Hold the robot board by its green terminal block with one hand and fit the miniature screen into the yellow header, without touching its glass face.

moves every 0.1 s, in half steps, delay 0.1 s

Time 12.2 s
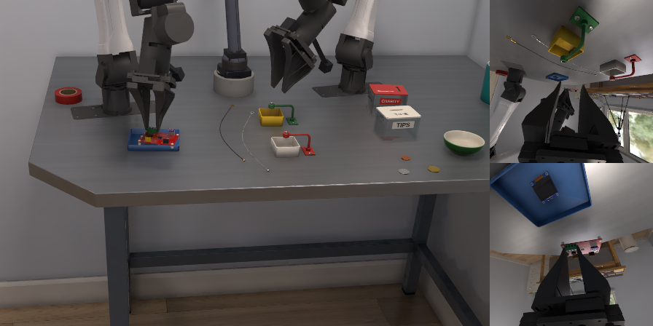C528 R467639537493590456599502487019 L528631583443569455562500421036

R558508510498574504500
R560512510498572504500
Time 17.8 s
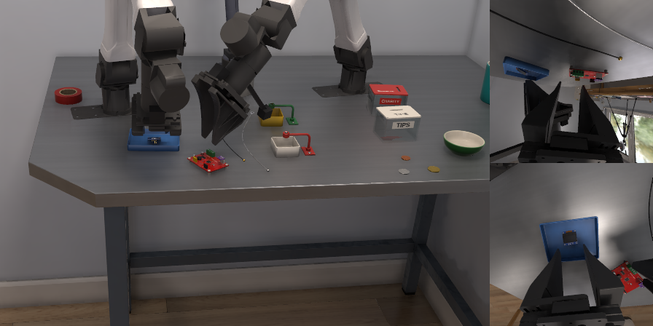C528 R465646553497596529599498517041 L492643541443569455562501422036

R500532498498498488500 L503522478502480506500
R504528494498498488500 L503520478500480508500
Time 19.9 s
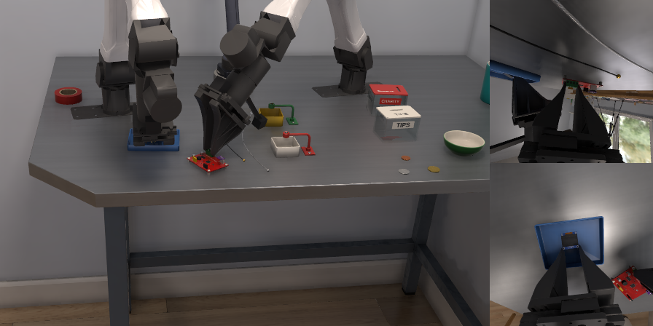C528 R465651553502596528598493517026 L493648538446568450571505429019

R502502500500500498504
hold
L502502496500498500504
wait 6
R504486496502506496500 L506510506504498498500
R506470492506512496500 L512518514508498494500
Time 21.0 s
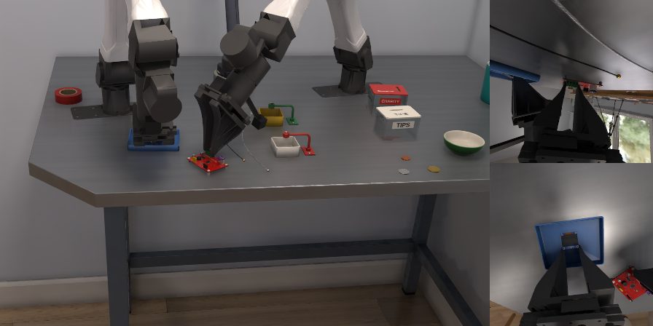C528 R465651553502596529598493517026 L493648538446567450571504429019

R511456484510526494500 L517528521512498492500
R517450477516538491500 L523534527516498489500
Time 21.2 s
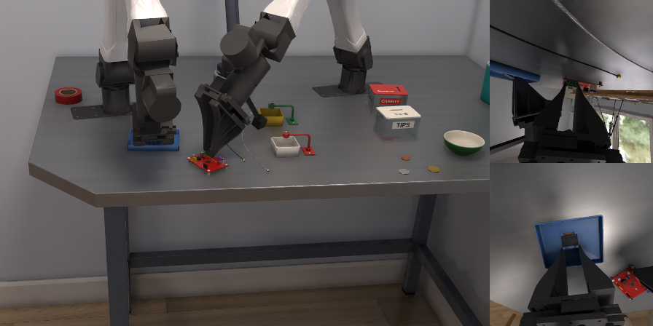C528 R465650552503596528598492516026 L493649538446567450571504429019

R521456475522548491500 L523536527516498487500
R525464473526552491500
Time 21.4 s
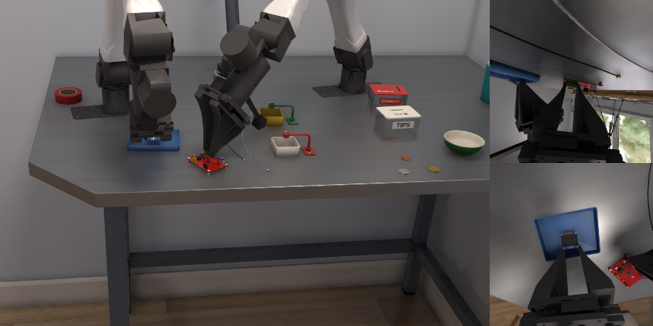C528 R466647549507596528599490509026 L493649538446568450571504429019

R529472471528554491500 L523534527
R531478469528556491500
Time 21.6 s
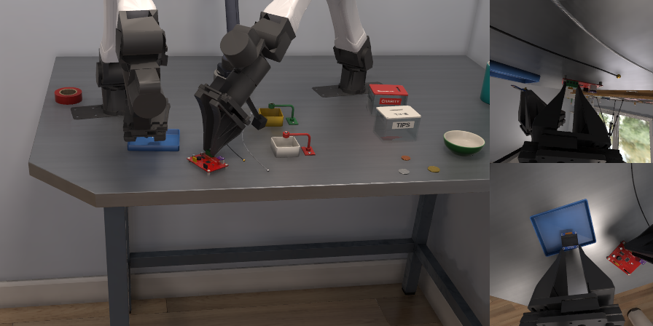C528 R467644546512594531599488497026 L493649538446568450571504429019

R533482467528558489500
R533486463528558489500
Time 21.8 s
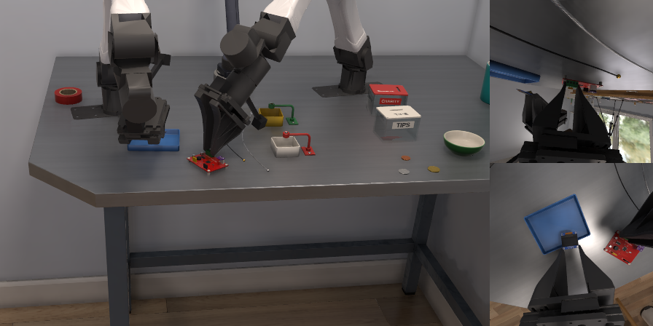C528 R468643544517593534598487488026 L493649538446568450571504429019

R535488461526558489500
R536490457526558489500
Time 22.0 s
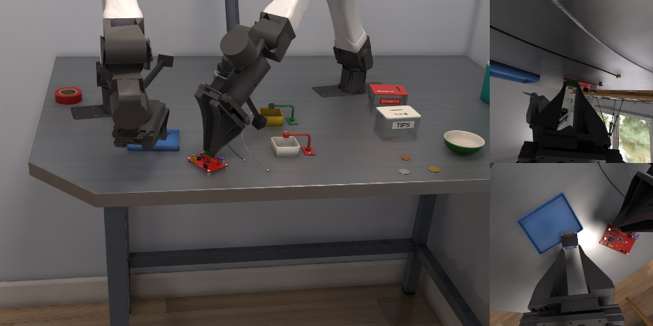C528 R470643541523590536596486475026 L493649538446568450571504429019

R540490455526560489500
R542494452524558489500
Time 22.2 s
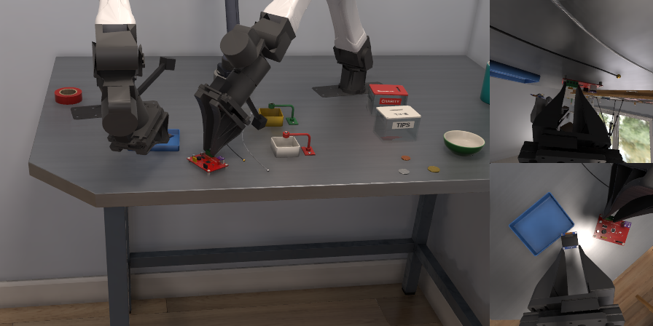C528 R472642537531587537590485459026 L493649538446568450571504429019

R542496452522554489500
R542500456520548489500
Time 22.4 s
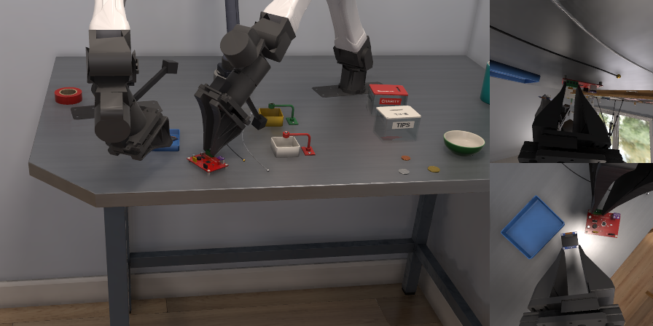C528 R474642533538585537583486447026 L493649538446568450571504429019

R541506467514536492500
R537510479510526494500
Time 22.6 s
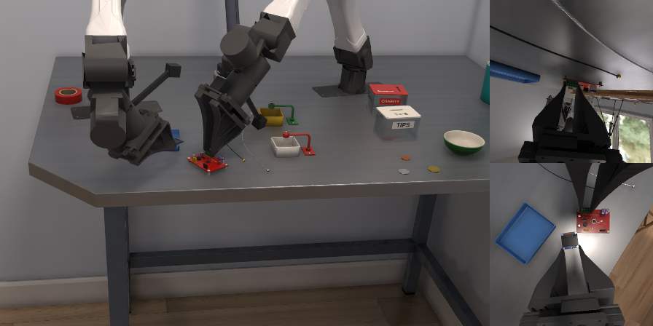C528 R476642531542583537578487439026 L493649538446568450571504429019

hold
R520506491
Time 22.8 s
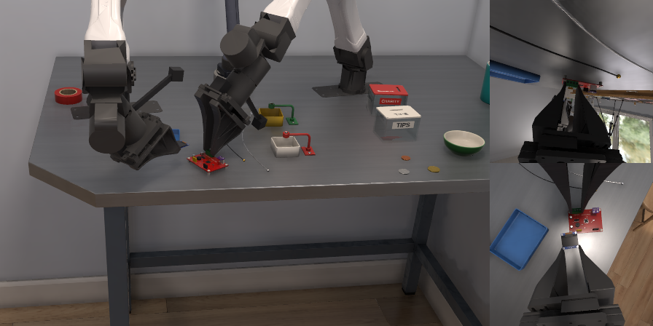C528 R478643529547581536573488432026 L493649538446568450571504429019

hold
hold
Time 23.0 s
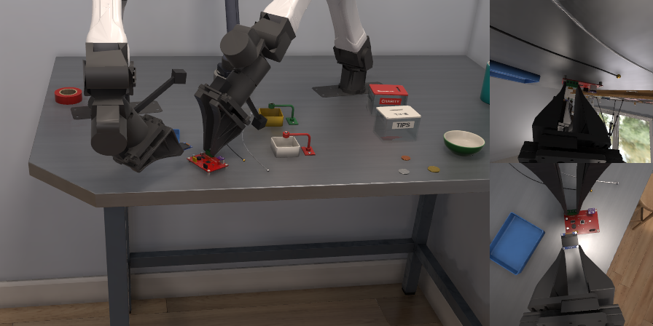C528 R480643528549580535570489430026 L493649538446568450571504429019

hold
hold
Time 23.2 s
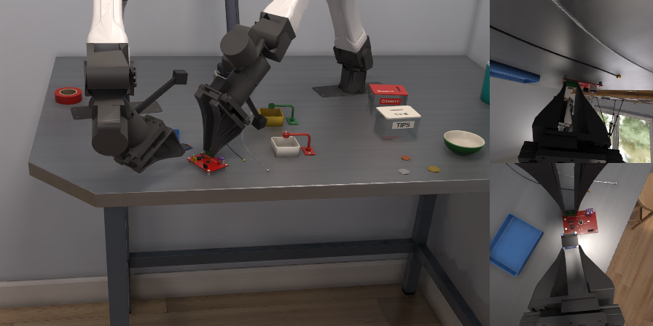C528 R480643528549580535570488429026 L493649538446568450571504429019

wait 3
R512502502500504500500
R520506507500504504500
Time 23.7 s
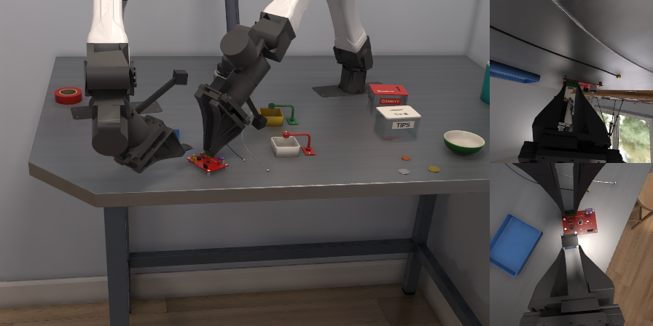C528 R481644528549580535569488429026 L493649538446568450571504429019

R528508511500504508500
R534508511498504512500
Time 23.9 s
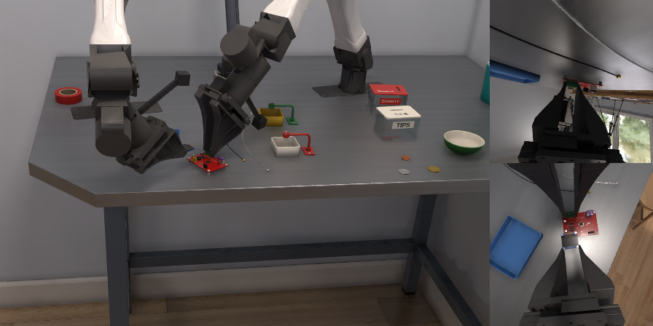C528 R481644529549580535569489429026 L493649538446568450571504429019

R530510507496504512500
R524510505496506512500
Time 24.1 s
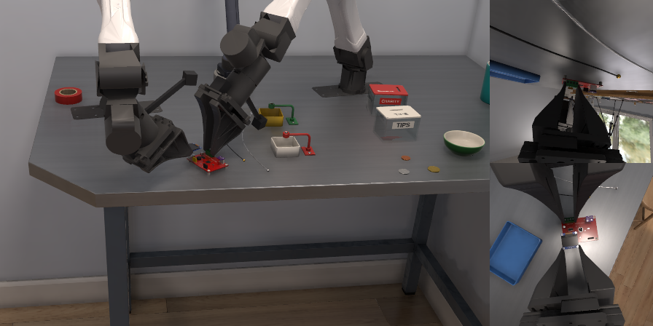C528 R485644531547581536570491429026 L493649538446568450571504429019

R516510501
R510508500
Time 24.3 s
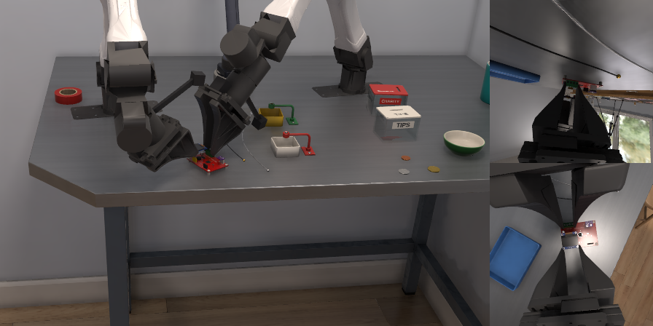C528 R486645531546582535570492429026 L493649538446568450571504429019

R506506496498504506500
hold
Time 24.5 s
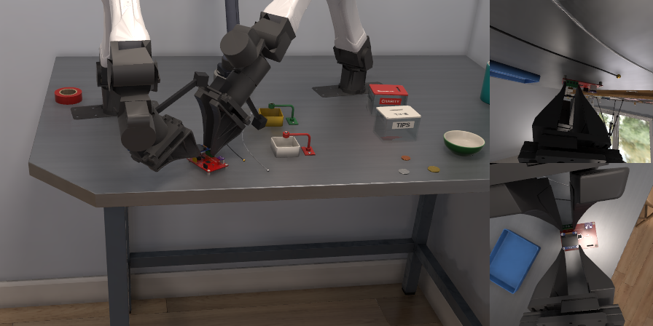C528 R487645532545582535569493428026 L493649538446568450571504429019

hold
hold
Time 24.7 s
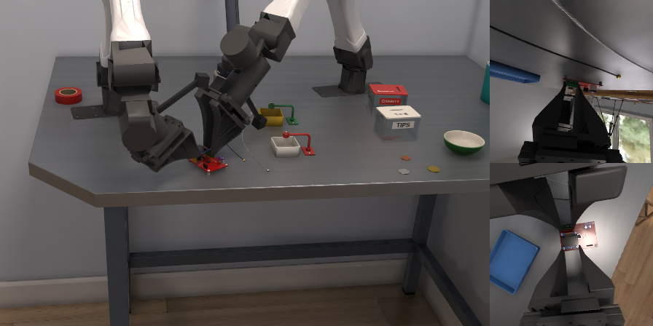C528 R488646532544583534569493428026 L493649538446568450571504429019

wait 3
R504500496498502498500
R508500496498502494500
R506502496498502496500
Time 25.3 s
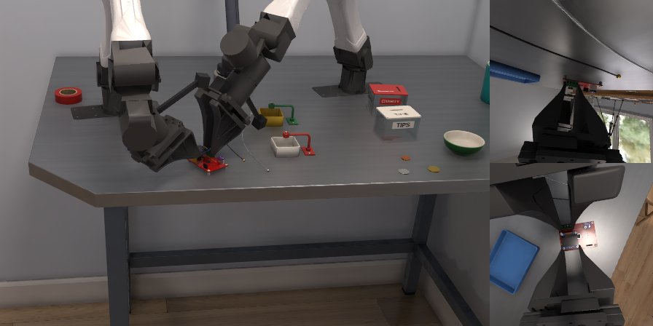C528 R488646532544583534569493428026 L493649538446568450571504429019

R504506498498502498500
R502504498
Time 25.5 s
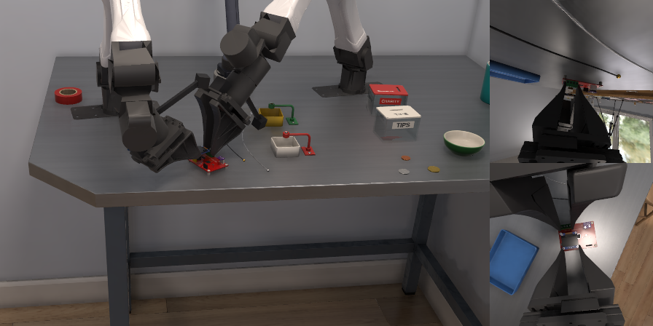C528 R488646532545583534569493428026 L493649538446568450571504429019

hold
hold
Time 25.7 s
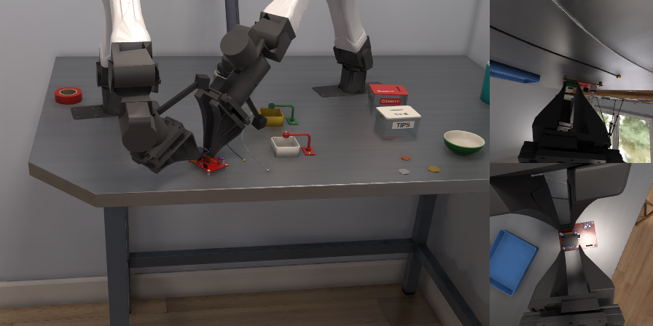C528 R488646532545583534569492428026 L493649538446568450571504429019

R502500498498500500500
R502500498
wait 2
R504498498500502498500
R504496500
R502498500500502500500
R498500500500500502500
R496502500500500504500
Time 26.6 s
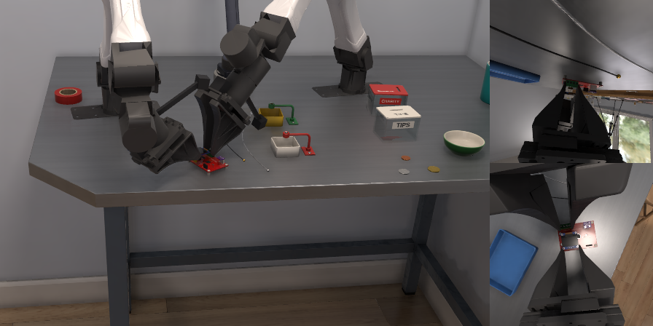C528 R488647532545583533569492428026 L493649538446568450571504429019

R494504500498500506500
R494506500
R492506500498500508500
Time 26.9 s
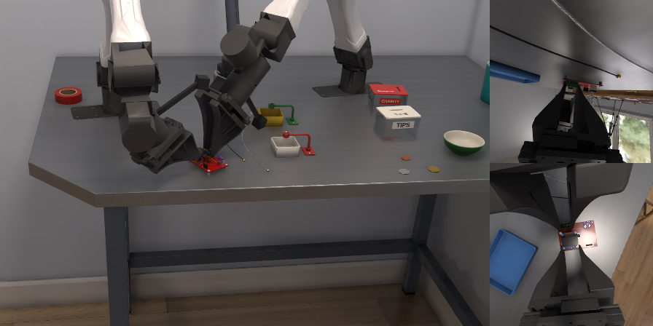C528 R488647532544583533569492428026 L493649538446568450571504429019

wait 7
R500500498500500500500
R506498498500502496500
hold
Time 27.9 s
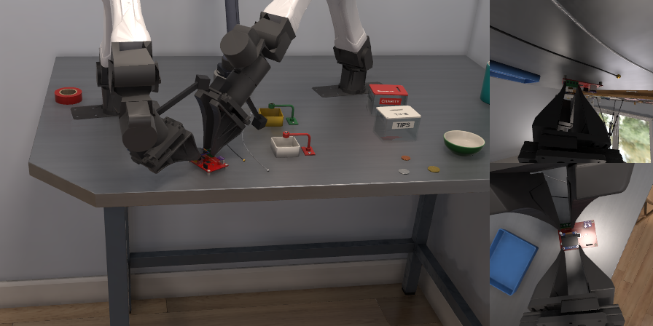C528 R487647532544584533569493428026 L493649538446568450571504429019

R502502498498500500500
hold
R500504498498500502500
R498504498
R496506496498500504500
R494508496
R492508496496498506500
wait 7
R492512496496498508500
R490518494
R488522492494498510500
R486526491494496510500
R486530489492496510500
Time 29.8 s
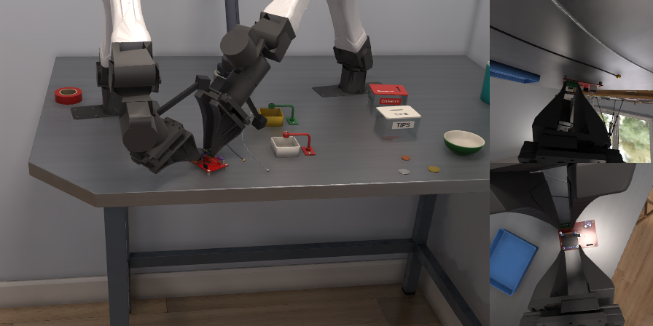C528 R487647531543584533569493428026 L493649538446568450571504429019

R484532489
R484534487490494512500
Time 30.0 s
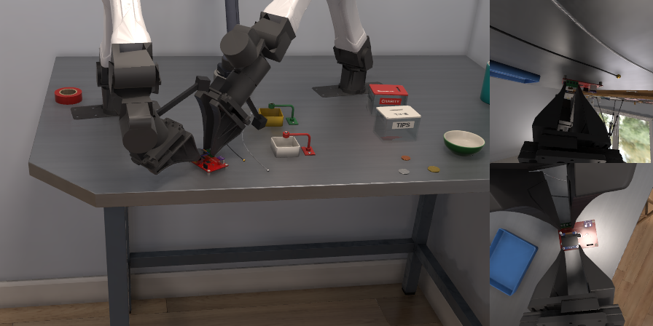C528 R487648531543584533569493428026 L493649538446568450571504429019

R482536487
R479538485
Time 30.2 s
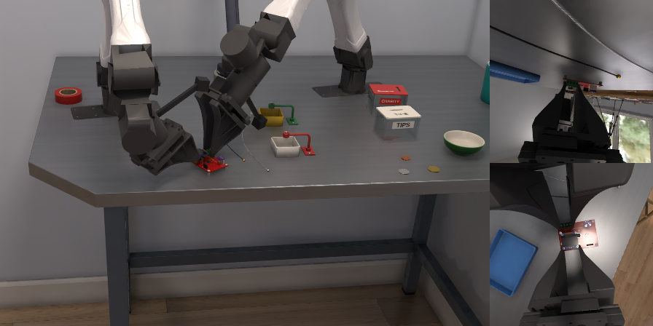C528 R487648531544583534569493428026 L493649538446568450571504429019

R479538485
hold
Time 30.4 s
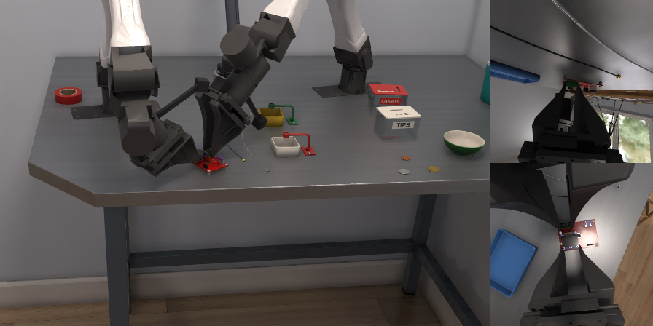C528 R487648531544583534569494428026 L493649538446568450571504429019

hold
hold
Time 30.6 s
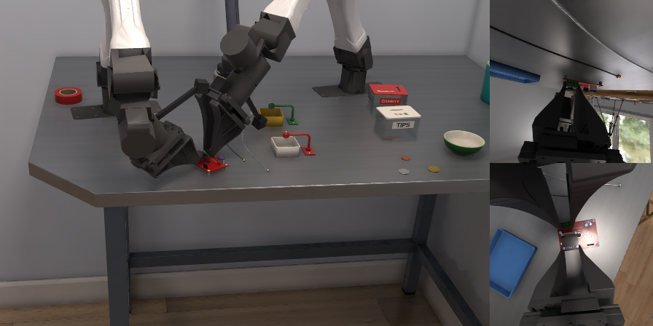C528 R487649531544583534569494428026 L493649538446568450571504429019

hold
hold
hold
hold
R488520490490496510500
R494508496494496506500
R498500500498498502500
R502494502500500498500
R502494502502500498500
hold
R500496502
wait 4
R500498502500498500511 L512516512508498494500
L504500498500498500513
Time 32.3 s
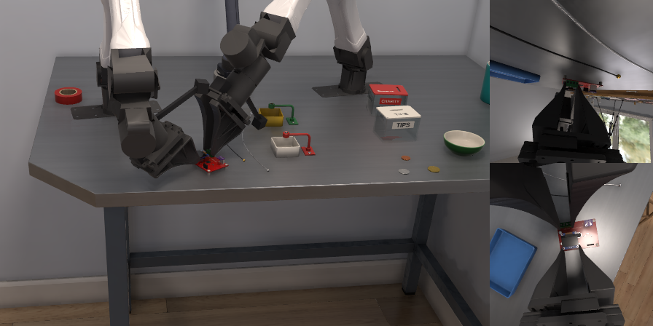C528 R487648532545582535569494427026 L493649538446568450571504429019

R500500502 L502498496
hold
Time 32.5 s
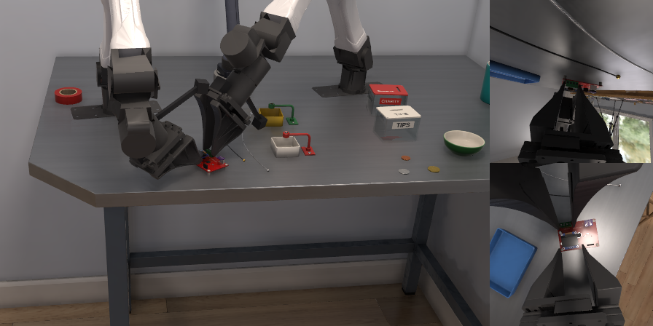C528 R487648532544582535569494428037 L493649538446568450571504429032

L500498496
R498498502
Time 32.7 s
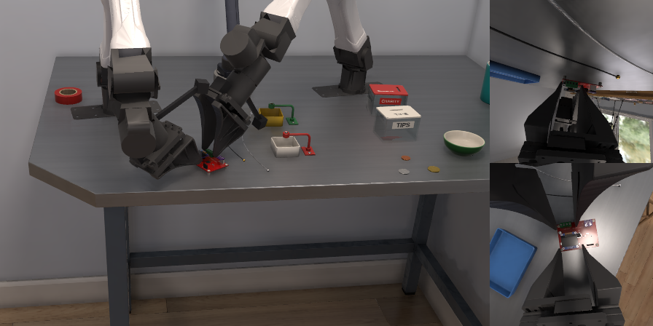C528 R487648532544582535569494428037 L493649538446568450571504430032

R498492500498500502500 L502500498500498500500
R496482500494500506500 L504500500
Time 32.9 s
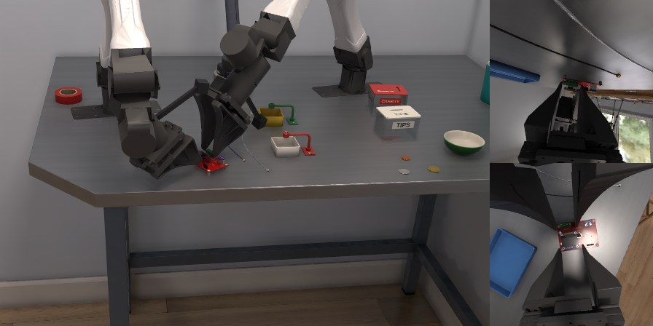C528 R487648532544582535569494428037 L493648538446567450571504430032

R494470496489500514500 L510490506
R492464496483500525500 L520474513
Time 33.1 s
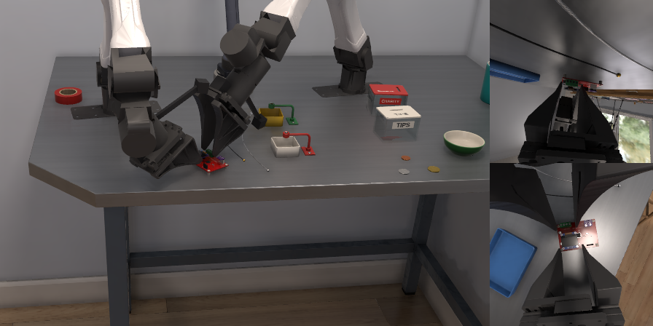C528 R487648531544583534569493428037 L493648538446567450571504430032

R490464496479502531500 L543448528
R488468498479504537500 L566430544
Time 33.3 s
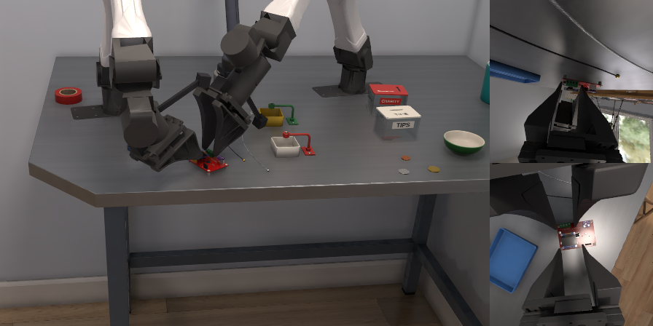C528 R488646531543584532569492428037 L493648538446567450571504430032

R488472498477504539500 L588430561
R490474498477506541500 L601438572
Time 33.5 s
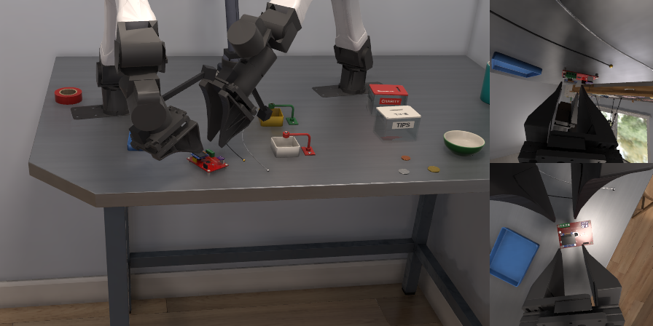C528 R488642531536590526570492429037 L497642540446566448572504430032

R492478502476506543500 L607450580
R494482504476508543500 L609456582
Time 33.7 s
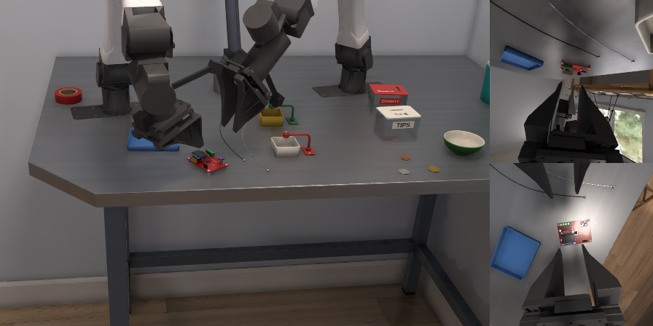C528 R488640531529594520571493430037 L504636544446566447573504431032

R496486508476508543500 L609458584
R498492510473508541500 L611460586
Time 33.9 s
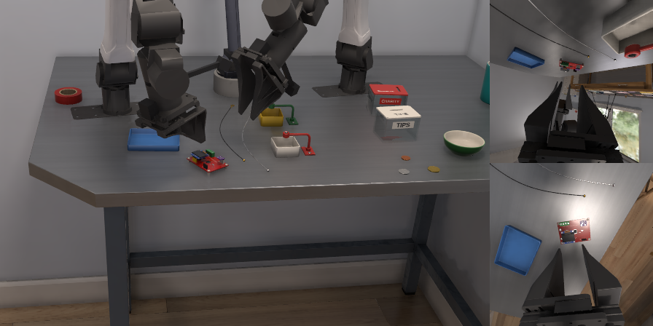C528 R488638532521597515572495430037 L513632549447566447573504432032

R502496510471508541500 L611462588
R502500510471510541500 L611468590
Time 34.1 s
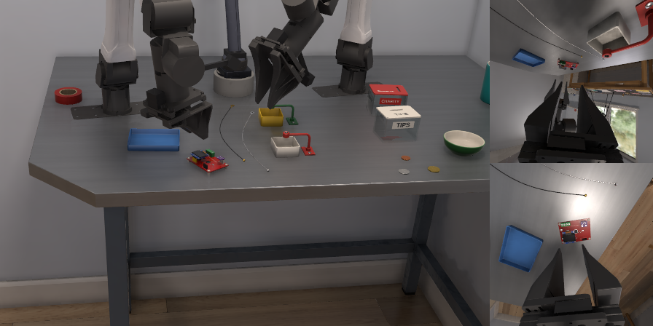C528 R489637533514598510572497431037 L519629553447565446573504432032

R502506510471510541500 L611472592
R502506508471510541500 L607474592
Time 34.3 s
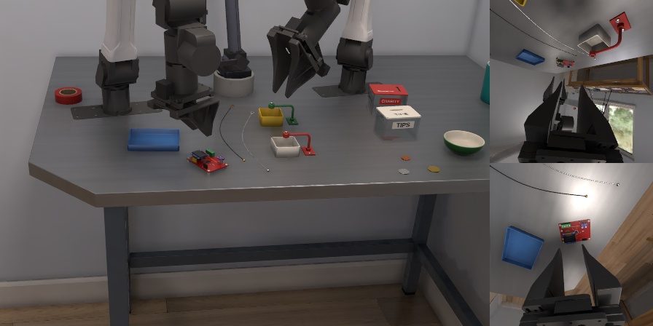C528 R490636534506600504572498431037 L528625558447565445574503432032

R500508508469510539500 L595480587
R502510508469510539500 L579486577
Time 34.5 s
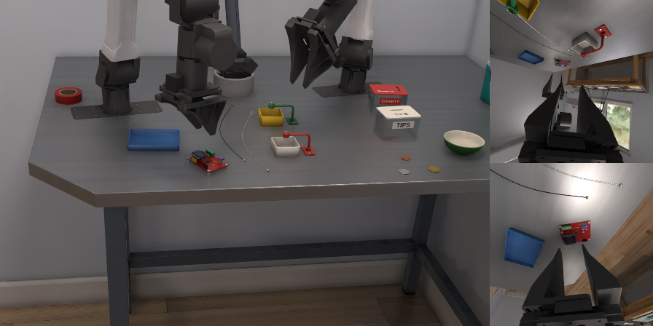C528 R492637536496600496572500431037 L539620565448565444574502433032

R502512508469510539500 L550498562
R504516508469512539500 L526504545
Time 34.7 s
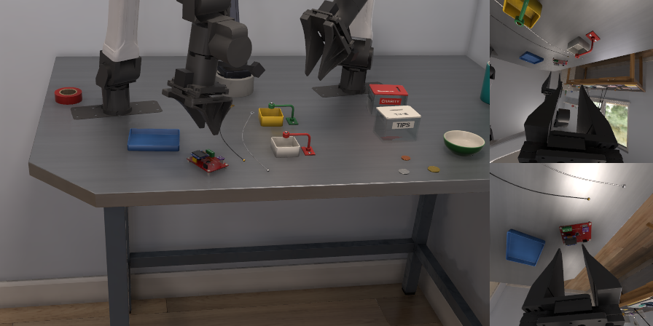C528 R493637537489599491572502431037 L544618568448565444574502433032

R502518504471512535500
R498520500473510531500 L501508520506508500500
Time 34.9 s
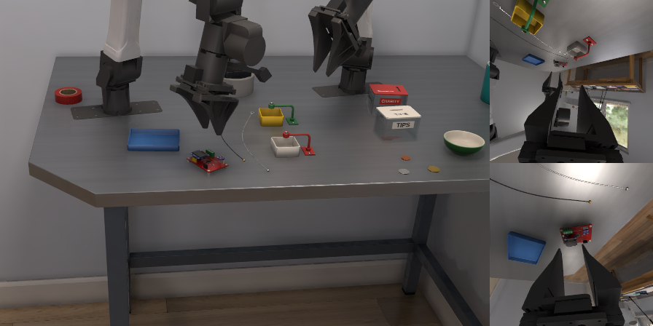C528 R494638538481597485572503431037 L549617572448566445574502433032

R494520496479510523500
R492518492483508517500
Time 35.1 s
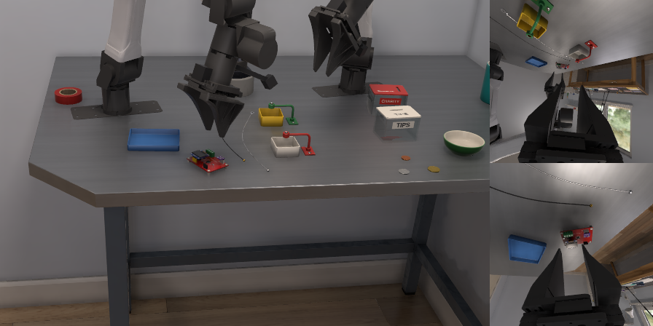C528 R495640540472594479571505429037 L549618574447567448573504431032

R492514492
L498502506
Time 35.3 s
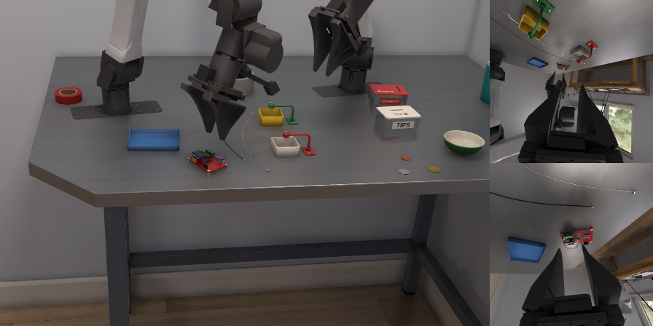C528 R495642540467591476569506428037 L550618574447567448572504431032

hold
hold
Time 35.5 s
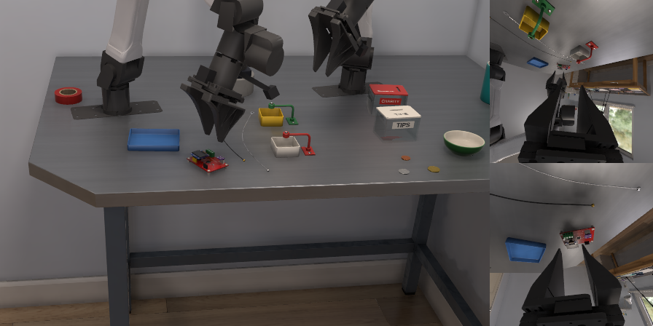C528 R495642540465590474569506427037 L549618574447567448572504431032

hold
R500502496
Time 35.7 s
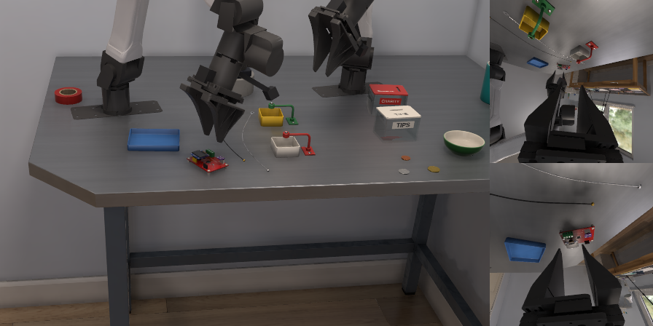C528 R495642540465590474568505427037 L549618574447567448572504431032

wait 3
R498510496
R494520496498500502500
R492532496
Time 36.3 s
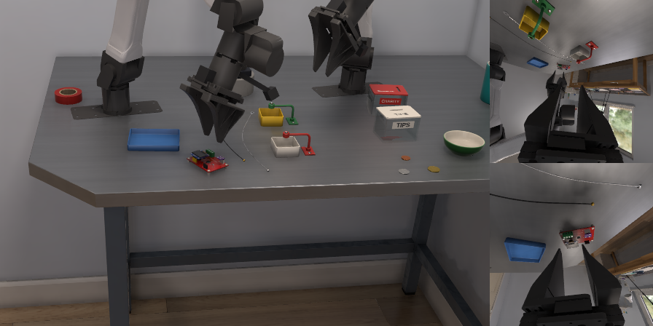C528 R495642540465590474568505427037 L549618574447567448572504431032

R490540494498500502500
R494538494498498502500
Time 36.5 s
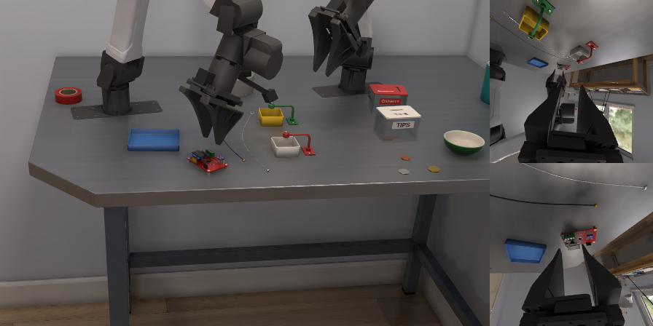C528 R494644540464590474568507427037 L549618574447567448572504431032

R498532492
R502524490
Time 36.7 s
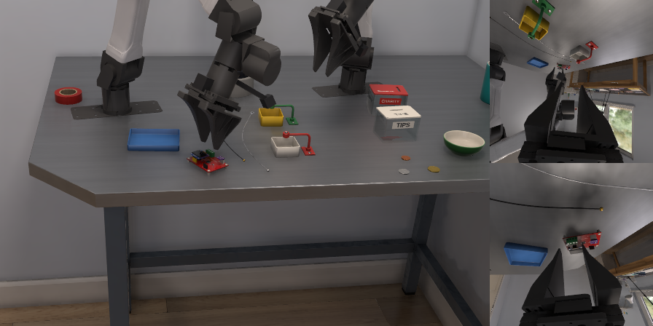C528 R492647540463589475568508427037 L549618574447567448572504431032

R504518490
hold
